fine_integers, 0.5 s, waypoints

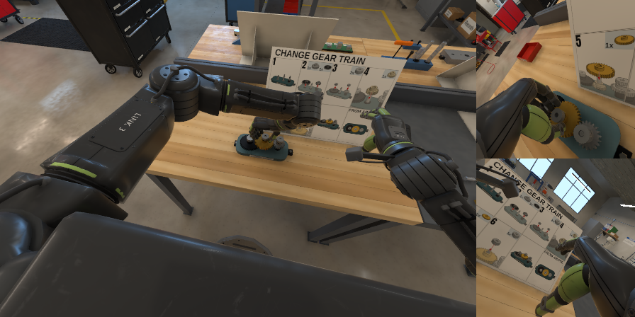R 475 -267 178, 51 -3 -86, 86 -6 51, 96, tips 15 -12 123, 23 106 124, 6 106 125, -10 40 66, -21 39 60. L 503 -1 77, 1 -1 -100, -54 -84 0, 29, tips 13 -25 124, 21 -70 125, 4 -68 125, -12 -65 122, -28 -67 110. Base. Head 12 58. Camera 91 12 568, 52 11 -85, 21 -98 0
47463,-26666,17802,19847,18460,5083,9600,1507,-1229,12299,2321,10557,12427,591,10624,12529,-1002,3999,6602,-2111,3918,5958,50298,-84,7748,30137,-8754,129,2881,1290,-2520,12409,2085,-6965,12522,365,-6837,12506,-1246,-6503,12197,-2763,-6689,10962,0,0,0,2090,10137

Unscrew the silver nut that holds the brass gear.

47442,-26697,17804,19849,18455,5072,9600,1493,-1192,12310,2310,10570,12422,597,10625,12529,-1005,3999,6590,-2155,3936,5925,50108,-56,7788,21580,-22815,43,3242,1511,-2264,12407,2083,-7059,12519,366,-6959,12502,-1246,-7215,12195,-2762,-7404,10962,-10,6,4,2086,10134
